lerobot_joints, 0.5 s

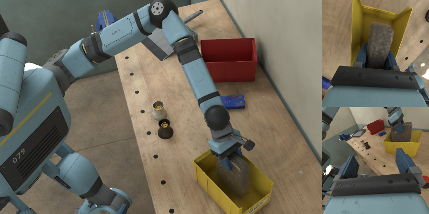R joints 44 15 -22 96 -74 75 -41, 603 -64 1144, -12 99 -7, 99 11 -10, 94. L joints -57 145 43 90 -71 43 21, 725 275 1055, 38 -15 -91, -39 -92 -1, 38. Torso joints 275. Camera 1020 -435 2202, -41 53 -75, 85 51 -10
{"right_j1.pos": 43.9, "right_j2.pos": 15.1, "right_j3.pos": -22.0, "right_j4.pos": 96.5, "right_j5.pos": -74.2, "right_j6.pos": 74.9, "right_j7.pos": -40.7, "right_grip.pos": 100, "left_j1.pos": -57.5, "left_j2.pos": 145.2, "left_j3.pos": 43.0, "left_j4.pos": 90.1, "left_j5.pos": -71.2, "left_j6.pos": 42.9, "left_j7.pos": 21.0, "left_grip.pos": 40, "t1.pos": 275.0}

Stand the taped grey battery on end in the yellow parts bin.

{"right_j1.pos": 44.0, "right_j2.pos": 15.0, "right_j3.pos": -22.1, "right_j4.pos": 96.2, "right_j5.pos": -74.2, "right_j6.pos": 74.9, "right_j7.pos": -40.8, "right_grip.pos": 100, "left_j1.pos": -59.1, "left_j2.pos": 145.7, "left_j3.pos": 41.7, "left_j4.pos": 90.2, "left_j5.pos": -72.6, "left_j6.pos": 40.2, "left_j7.pos": 22.0, "left_grip.pos": 30, "t1.pos": 275.0}
